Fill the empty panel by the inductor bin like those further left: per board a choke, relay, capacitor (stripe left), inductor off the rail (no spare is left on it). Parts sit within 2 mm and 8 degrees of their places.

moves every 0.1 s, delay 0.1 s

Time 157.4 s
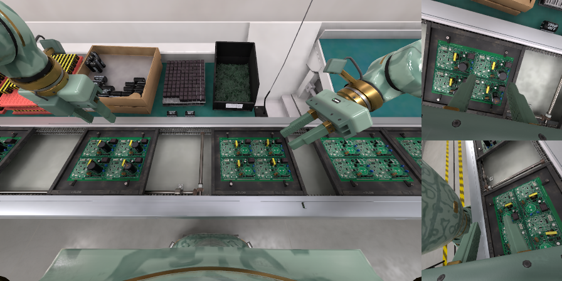C557 R543572295429566476500534594038e633529256 L425573312500598517600500500050e369516258 E500557

hold
hold
hold
hold
hold
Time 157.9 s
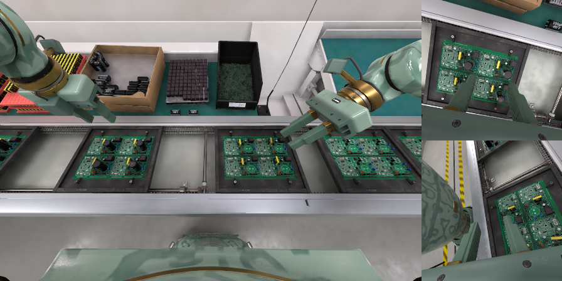C557 R543572295429566476500534594038e631529255 L425573312500598517600500499050e368516257 E500557

hold
hold
hold
L500498507
L500497517
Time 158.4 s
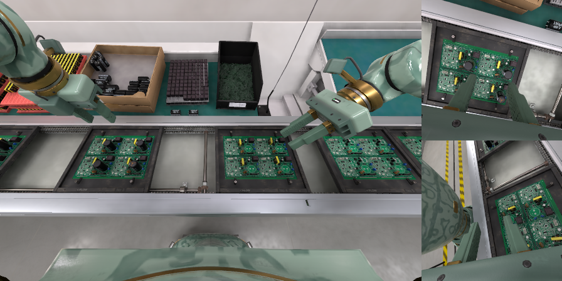C557 R543572295429566476500534594038e631529255 L425573314500598517600500500050e369515258 E500557

L500495532
L499493546
L499492556
L499491562
L499491564
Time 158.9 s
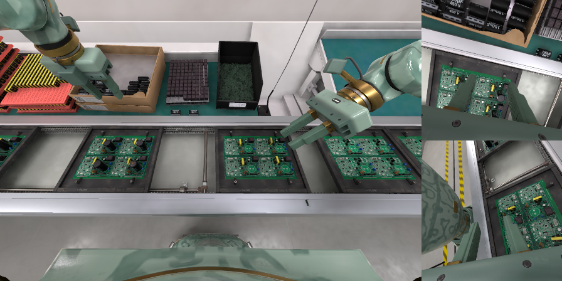C557 R543572295429566476500534594038e631529255 L425569339500599516600500499050e379512273 E500557

L499490564
L499490563
L499491563
L499500556
L499511545502499501500
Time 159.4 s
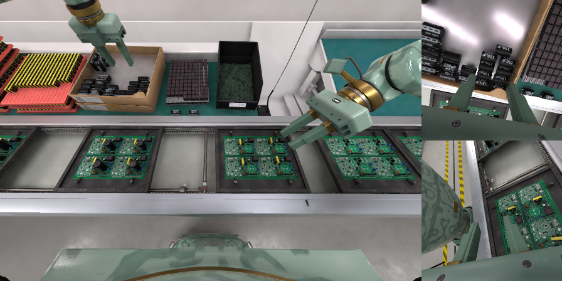C557 R543572295429566476500534594038e631529255 L425566370501599516600499499050e397513290 E500557

L499516528
L499516512
L499509503
hold
hold
